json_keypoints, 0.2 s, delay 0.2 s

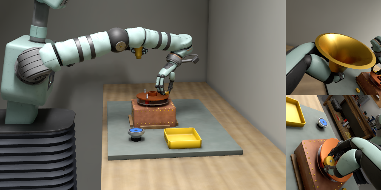R 571 -119 980, -1 -1 -100, -84 -54 1, 18, tips 12 24 104, 20 56 105, 5 54 105. L 499 306 1078, 0 -95 -31, -100 0 0, 28, tips 13 -19 104, 20 -58 105, 5 -60 105. Base. Camera 349 -1661 1363, 8 97 -25, 100 -9 -1
{"right": {"points": [572.0, -118.6, 1099.6, 587.4, -109.1, 979.4, 555.3, -129.6, 979.7], "thumb": [11.6, 24.1, 103.9], "index": [19.7, 55.6, 105.1], "middle": [5.2, 54.0, 105.1]}, "left": {"points": [498.3, 419.9, 1114.2, 474.7, 305.6, 1077.4, 522.5, 305.7, 1077.6], "thumb": [13.1, -18.5, 104.3], "index": [20.0, -58.3, 105.3], "middle": [5.3, -59.6, 105.1]}, "base": [0.0, 0.0, 0.000]}

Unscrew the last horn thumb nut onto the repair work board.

{"right": {"points": [569.1, -121.4, 1100.1, 571.7, -110.9, 980.0, 566.8, -133.5, 980.1], "thumb": [15.2, 42.8, 98.0], "index": [18.5, 47.3, 102.8], "middle": [5.1, 45.2, 101.4]}, "left": {"points": [497.9, 417.7, 1115.7, 481.7, 303.6, 1078.5, 514.6, 303.6, 1078.6], "thumb": [14.9, -31.6, 101.3], "index": [19.5, -51.3, 104.2], "middle": [5.1, -53.6, 103.2]}, "base": [-0.1, -0.1, 0.000]}
